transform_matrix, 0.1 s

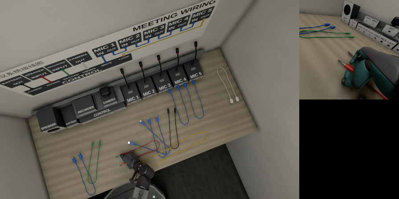R 478 -194 -2, -9 33 -94, 96 27 1, 9, tips 17 27 104, 18 68 105, 7 35 83, -9 31 77, -18 30 67. Base. Camera 546 -397 1404, 17 -7 -98, -42 -91 0
matrix: -0.259 0.962 -0.089 0.478 0.902 0.273 0.333 -0.194 0.345 0.006 -0.939 -0.002; gripper: 0.009; thumb: 0.017 0.027 0.104; index: 0.018 0.068 0.105; middle: 0.007 0.035 0.083; ring: -0.009 0.031 0.077; little: -0.018 0.030 0.067
base: 0.000 0.000 0.000

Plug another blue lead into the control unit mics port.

thumb: 0.017 0.028 0.104; middle: 0.007 0.036 0.086; ring: -0.009 0.031 0.078; little: -0.018 0.032 0.070
